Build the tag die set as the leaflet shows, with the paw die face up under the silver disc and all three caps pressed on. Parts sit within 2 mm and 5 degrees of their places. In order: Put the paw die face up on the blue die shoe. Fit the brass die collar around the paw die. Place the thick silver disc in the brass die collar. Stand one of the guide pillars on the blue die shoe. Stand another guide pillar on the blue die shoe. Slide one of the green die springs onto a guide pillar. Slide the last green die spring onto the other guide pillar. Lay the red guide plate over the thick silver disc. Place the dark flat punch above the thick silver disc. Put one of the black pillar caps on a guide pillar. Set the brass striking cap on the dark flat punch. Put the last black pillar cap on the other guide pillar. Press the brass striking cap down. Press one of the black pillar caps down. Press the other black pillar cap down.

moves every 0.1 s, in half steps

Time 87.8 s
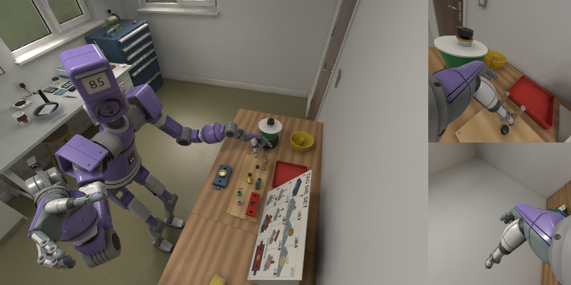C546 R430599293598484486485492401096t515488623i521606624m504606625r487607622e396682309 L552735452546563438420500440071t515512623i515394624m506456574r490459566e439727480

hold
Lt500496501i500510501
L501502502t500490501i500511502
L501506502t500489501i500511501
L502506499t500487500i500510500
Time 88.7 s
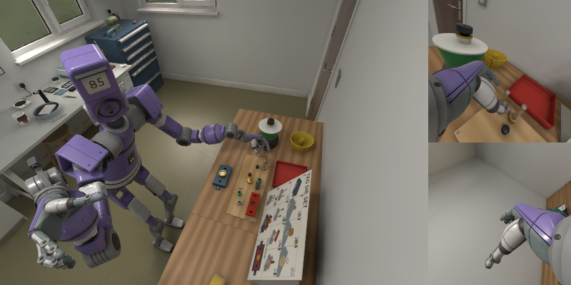C546 R430599293598484486485492401096t515488623i521606624m504606625r487607622e396682309 L553737452546563438420500440032t515486625i515422626m506456574r490459566e439727480

L502506499t500490500i500512500
L500506500t500491500i500505500
L500506500t500491500i500506500
L502506499t500498499i500506499
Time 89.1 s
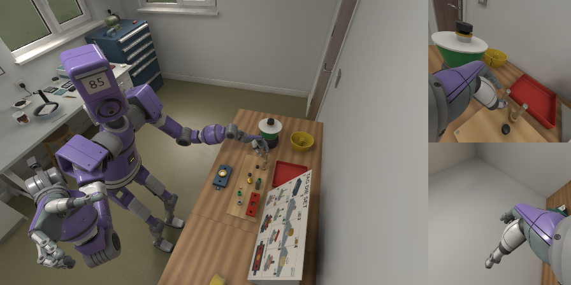C546 R430599293598484486485492401096t515488623i521606624m504606625r487607622e396682309 L553738452547563438420500440016t515475625i515432626m507456574r490459566e438727479

L501506497t501484495i503522494m500500498r500500498
L501504497t500498500i500501500m499500500r501500500
L502508496t500488497i501509497m500500499r500500499
L506512494t499505502i498490502m500500501r500500501
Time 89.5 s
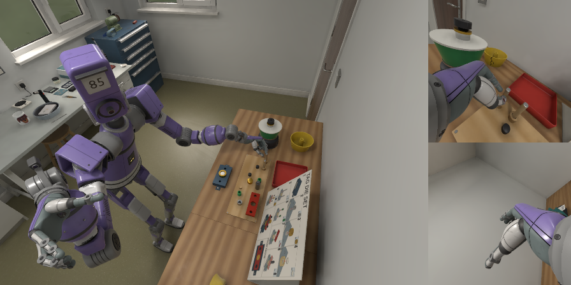C546 R430599293598484486485492401096t515488623i521606624m504606625r487607622e396682309 L553740451546563438420500440001t516466622i516443623m506456573r490459565e438727479

L508514490i499493502m500500501
L510516486
L509514489
hold
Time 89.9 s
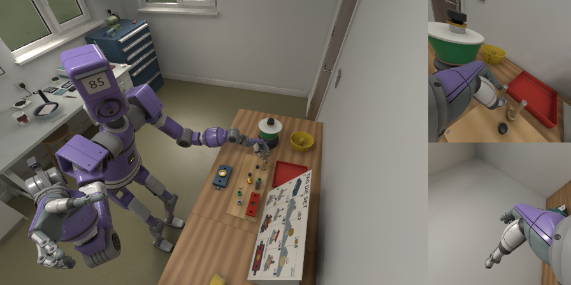C546 R430599293598484486485492401096t515488623i521606624m504606625r487607622e396682309 L555743449546563438420499440011t515472624i515435626m506456574r490459566e440727477

L502500499
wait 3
Lt500495500i500506500
hold
Lt500495500i500506500
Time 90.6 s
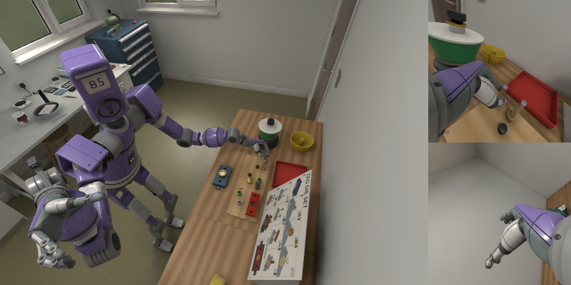C546 R430599293598484486485492401096t515488623i521606624m504606625r487607622e396682309 L555742448546563438420500440006t515469624i515439626m506456574r490459566e440726476

Lt500496500i501506500
Lt500496500i501506500
Lt500499500i501504499
Lt501497499i501506498m500500499r500500499
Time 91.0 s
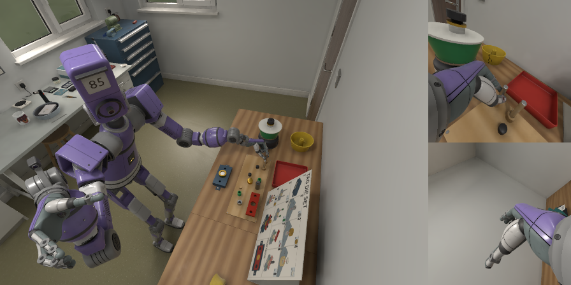C546 R430599293598484486485492401096t515488623i521606624m504606625r487607622e396682309 L555742449547563438420500440002t515466625i516443626m506456574r490459566e440726476

Lt501493498i501508497m500500497r500500497
L500492500e500500507
L500476500t501491498m500500497r500500497e504498509
L494462499m500500497r500500497e502498503
